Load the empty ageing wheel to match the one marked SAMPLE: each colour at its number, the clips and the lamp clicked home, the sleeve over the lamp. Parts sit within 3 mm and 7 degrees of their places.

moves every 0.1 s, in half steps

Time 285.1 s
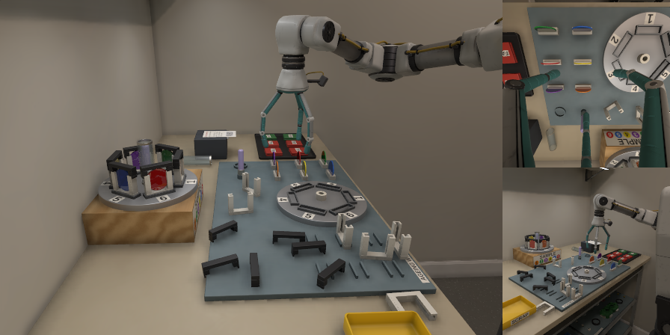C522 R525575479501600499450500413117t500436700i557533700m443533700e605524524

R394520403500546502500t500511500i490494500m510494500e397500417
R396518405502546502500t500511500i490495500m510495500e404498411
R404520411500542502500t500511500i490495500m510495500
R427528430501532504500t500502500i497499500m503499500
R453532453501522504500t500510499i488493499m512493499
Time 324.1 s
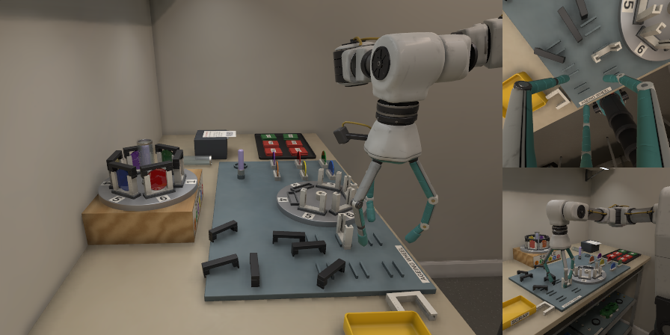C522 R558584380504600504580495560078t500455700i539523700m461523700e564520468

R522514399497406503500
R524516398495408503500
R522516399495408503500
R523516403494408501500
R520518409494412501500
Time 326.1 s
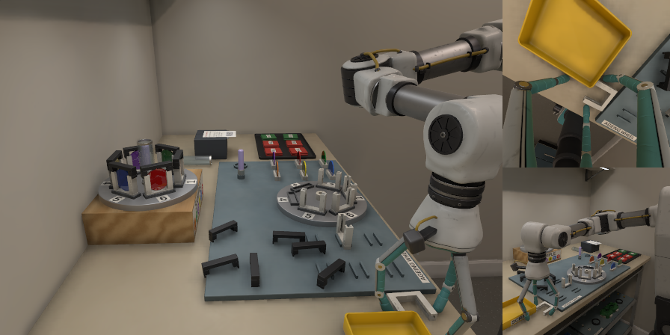C522 R564602348500600500489500599078t500454700i539523700m461523700e563526440

hold
Rm500499500
hold
Rt500505500i496497500m504497500
hold
Rt500505500m504497500
Rm502499500
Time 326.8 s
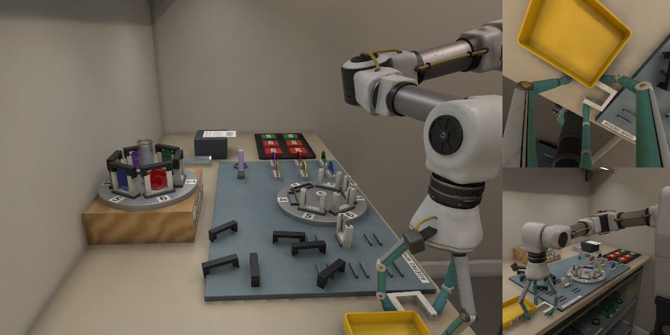C522 R564602348500600500489500599069t500460700i536521700m464521700e563526440

Rt500509499i488494498m511493498
Rt500518497i477487495m522487495
R502490498t500522495i472484493m527485493
R502472498t500493501i501503500m500504500
R502454498i502508501m499508501
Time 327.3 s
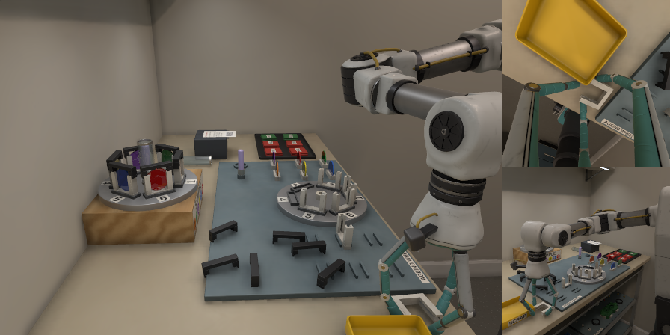C522 R564600348500600500490500599055t500471698i533514699m466515699e563525440

R502442500m499509501
R502438500t500497501i498505501m503505501
R502436500i497502500
R500430498t500501500m504501500
R502420498i496499499m504499500
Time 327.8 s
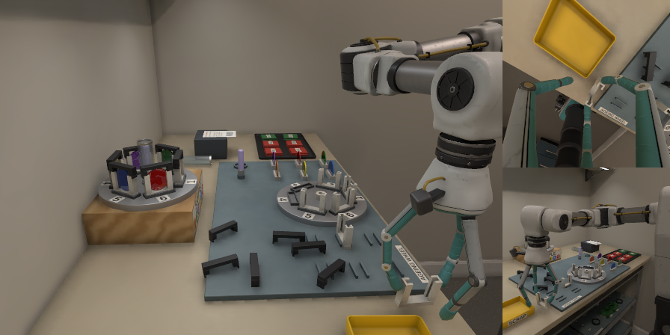C522 R563587348500600500490500599066t500463700i534522700m466523700e562519440

R501416504502506500500i496498499m504498500
R497422515502518500500i496497499m504497499
R492440526502538500500i496497499m505497499
R486460538502560500500i495498499m505497499
R483476545502578500500i495498499m505497499
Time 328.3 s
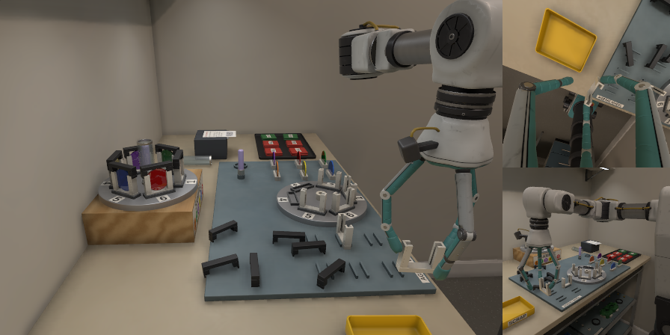C522 R562575353500600500512500599064t500463700i534520700m466520700e560512443

R481486553503588497500i494498499
R480490556503590497500
R479494560503592497500m506498499e501496559
R479496560502592498500
R479496560502594498500i494498500
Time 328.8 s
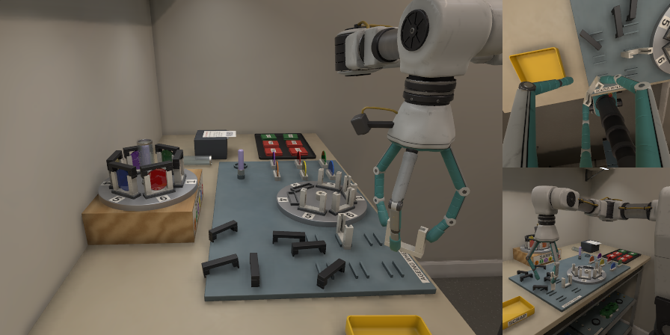C522 R558573365502600501569498573063t500463700i534519699m466518700e561512454

R479494560502594498500i493498500m507499499
R479494560502594498500
R479494560502592498500i493499499
R479496560502592498500
R479496560501592496500i492499499m508499499
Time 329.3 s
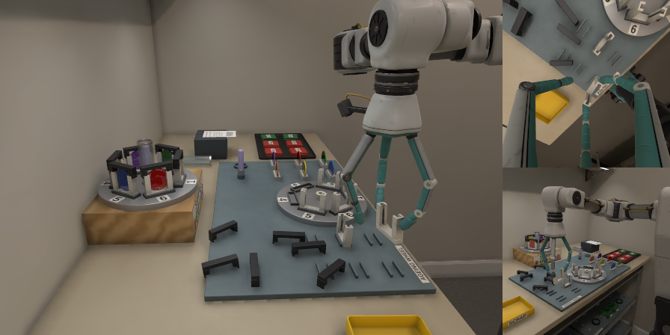C522 R553573378504600499599496516062t500463700i533518700m466518700e563513467

R479496560501592496500
R479494562499594496500i492499498
R479494562500594498500m509499498
R481494562500594498500e524496568
R481494560500592498500
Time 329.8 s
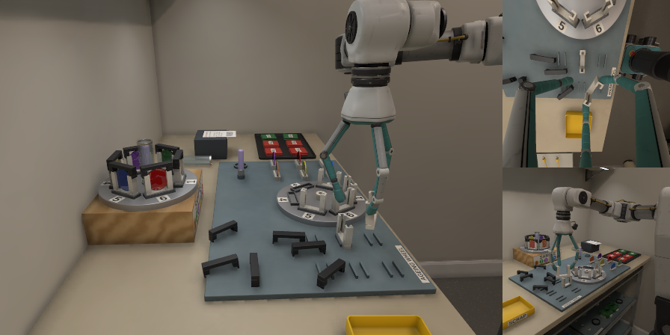C522 R549572390504600495588494453062t500463700i534518699m467518699e567514480

R479494560498592498500i491499499
R479494562498592498500
R481494562498594498500i490499499m509500499
R481494562498594498500
R481496560498594498500m510500499
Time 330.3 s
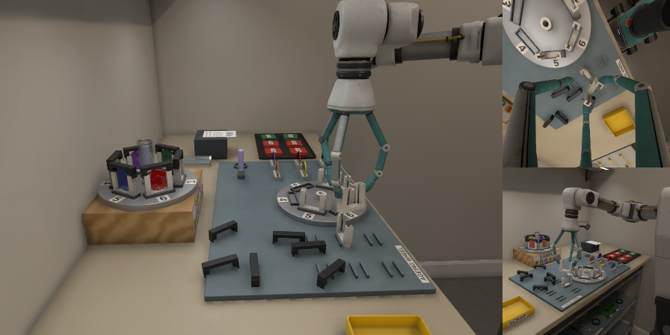C522 R545571402501600491547492412062t500463700i534519699m467519699e574514493

R481496560498592500500
R481496560498592500500i489499499m510499499
R483494559498592500500e537496553
R483494559498594500500m510498499e536494549
R481494560498594502500
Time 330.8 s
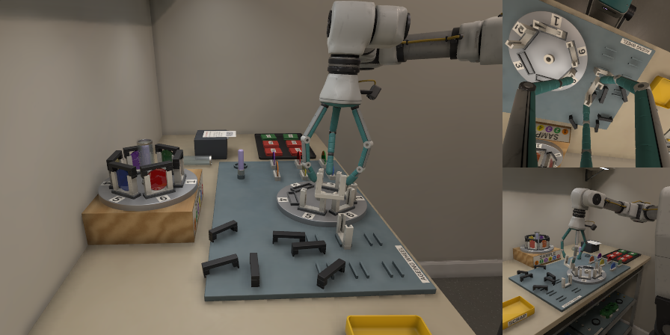C522 R540571415495599491478490403063t500463700i533519700m467520700e581513503

R481494560498594502500i489498498
R480494558498592502500m511497499
R480494558498592502500i488498498
R480494558498592502500
R482496557498594502500m512498498
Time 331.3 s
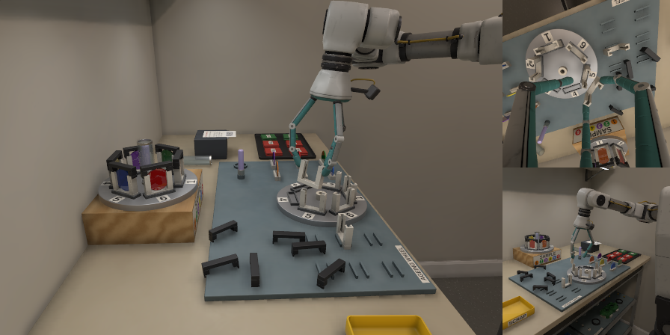C522 R536570428488599495424488436062t500463700i533519700m467519700e586513510

R484498555498594502500m512498498
R484502547499590504500e516498517
R486508540501584504500m513497498
R489516531501568504500i488498498
R492528526500546502500
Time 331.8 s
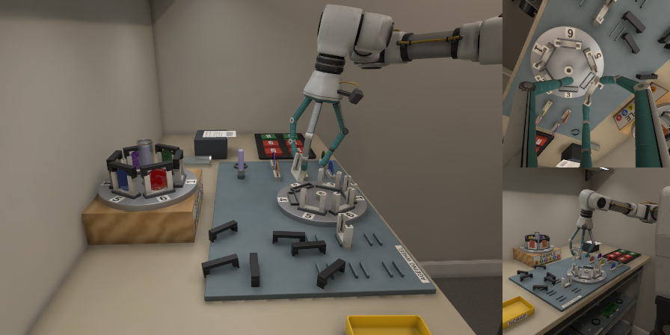C522 R533572438486599502402486488062t500463700i533519700m467519700e589514513

R493538522500526500500
R495548515i487498498m513498497
R498552509
R501552504m514498497
R502542500
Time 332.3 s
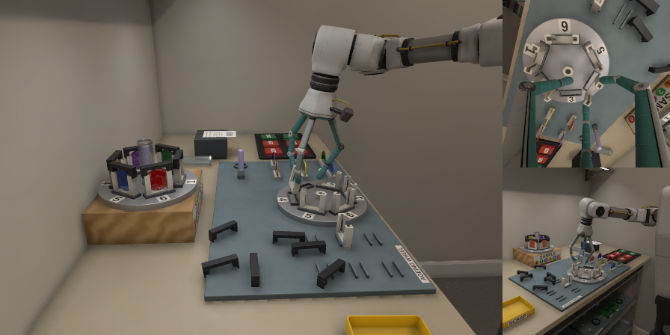C522 R532582440486599503401487496062t500463700i533519700m467519699e591518514

hold
hold
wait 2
Ri486497498
Ri486497497m514498498
R498500498501500496500
